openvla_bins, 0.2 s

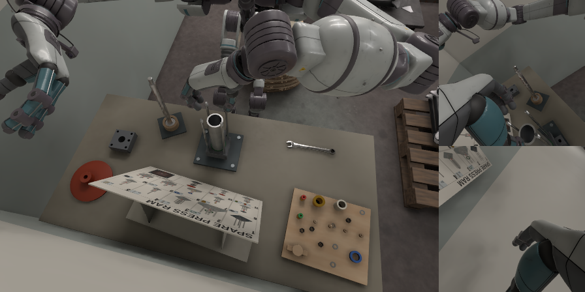R -355 -57 380, -50 82 -28, 84 38 -38, 119, tips 21 -14 152, 30 130 154, 6 130 154. L -18 -111 613, 3 44 90, 97 19 -12, 56, tips 21 -20 153, 34 -97 155, 9 -96 154. Base. Camera 789, -6 -44 -90

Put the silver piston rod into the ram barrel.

129 131 150 161 167 117 255 128 128 128 128 128 128 128 128 128 128 128 128 128 128 128 120 128 128 128 128 128 128 128 128 128 128 128 128
